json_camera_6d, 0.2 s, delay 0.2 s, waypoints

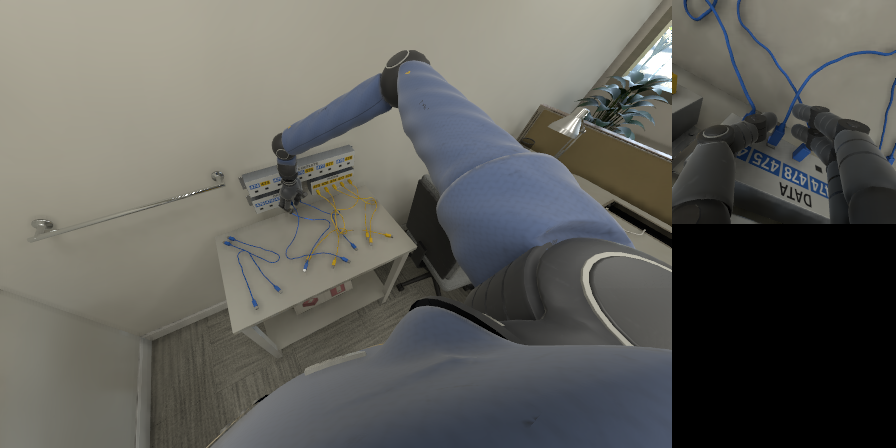R -207 -92 1087, -8 48 87, -58 69 -43, 18, tips 0 -20 176, 15 20 178, -15 21 179. Base. Head -27 51. Camera 921, 0 -63 -78
{"arm": {"position": [-0.207, -0.092, 1.087], "rotation": [0.810, 0.542, -0.224, -0.581, 0.688, -0.435], "gripper": 0.018, "thumb": [0.000, -0.020, 0.176], "index": [0.015, 0.020, 0.178], "middle": [-0.015, 0.021, 0.179]}, "base": [0.000, 0.000, 0.000], "head": [-0.470, 0.889]}

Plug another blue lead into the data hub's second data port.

{"arm": {"position": [-0.205, -0.091, 1.088], "rotation": [0.830, 0.525, -0.189, -0.549, 0.710, -0.441], "gripper": 0.019, "thumb": [0.000, -0.021, 0.176], "index": [0.015, 0.019, 0.178], "middle": [-0.015, 0.021, 0.179]}, "base": [0.000, 0.000, 0.000], "head": [-0.456, 0.888]}
